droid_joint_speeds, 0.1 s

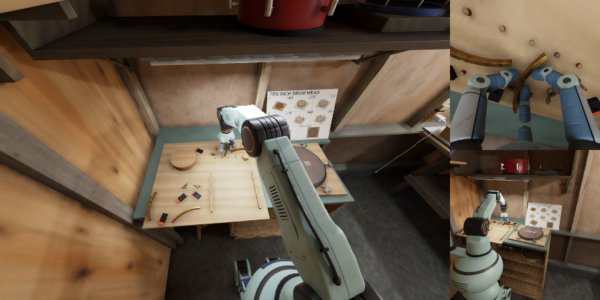R joints -13 59 56 -2 58 -70, 629 147 24, 0 0 -100, 12 99 0, 25, tips 0 -21 147, 18 10 147, -18 10 146. Torso joints 281. Base. Head -5 50. Camera 49 203 708, 64 -6 -77, -9 -100 0

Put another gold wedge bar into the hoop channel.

[0.00, 0.00, 0.00, 0.00, 0.00, 0.00, 0.83, 0.000, 0.025, 0.000, -0.021, -0.012, 0.003, 0.021, -0.012, -0.001, 0.000, 0.000, 0.000, 0.00, 0.00, 0.00]
